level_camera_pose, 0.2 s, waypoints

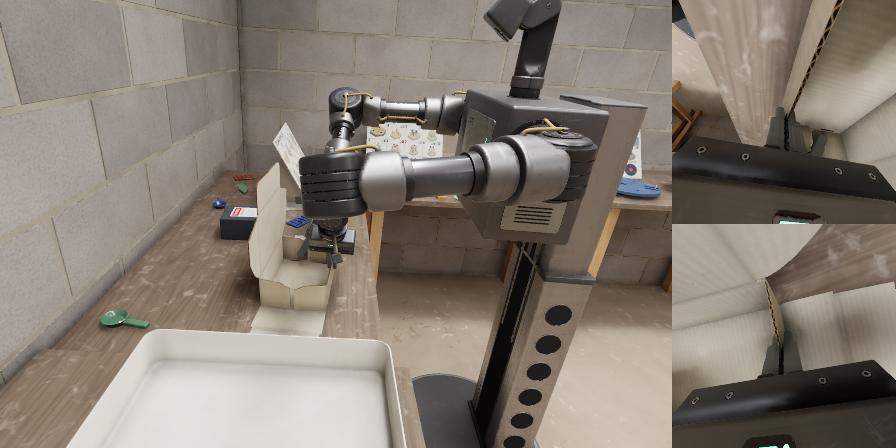R -72 546 1019, -47 88 5, 10 0 99, 3. L 18 519 910, 4 91 41, -99 0 10, 3. Base. Camera 581, 2 41 91, 100 -5 0
R482636505453588505510500599003 L504630478504591541401500510003 B500500500

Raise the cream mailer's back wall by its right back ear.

R482642505454589505510500600003 L504632477504591541400500510000
